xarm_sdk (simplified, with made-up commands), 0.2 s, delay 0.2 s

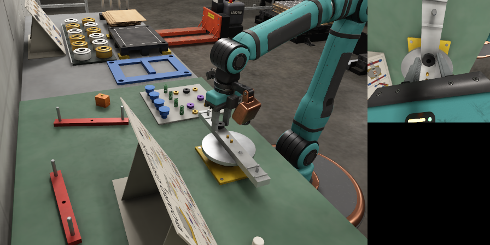R 497 75 93, 0 0 -100, -95 -31 0, 38. Base. Camera 941 796 632, -34 -77 -54, -92 38 4
arm.set_servo_cartesian([497.1, 75.4, 93.0, -179.8, -0.3, -72.2])
arm.set_gripper_position(296)
base.move(0.0, 0.0, 0.0)

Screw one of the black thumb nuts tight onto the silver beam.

arm.set_servo_cartesian([497.1, 74.9, 92.9, -180.2, -0.1, -12.0])
base.move(-0.1, -0.1, 0.0)
